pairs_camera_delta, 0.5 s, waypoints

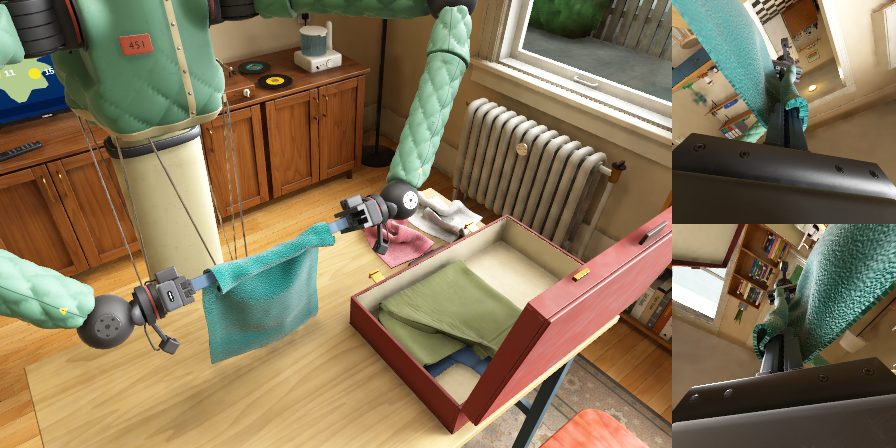R -203 88 893, 83 -34 44, -42 13 90, 4. L -35 19 983, -83 34 -43, 42 -12 -90, 3. Base. Camera 939, 1 -78 -63

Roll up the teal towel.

R: position x=+13 y=+22 z=-6 rotation rx=-1.3 ry=+0.6 rz=-0.6 grip=+1 | L: position x=+13 y=+22 z=-6 rotation rx=-1.4 ry=+0.2 rz=-0.8 grip=+1 | base forward=+0 left=+0 turn_left=+0.0
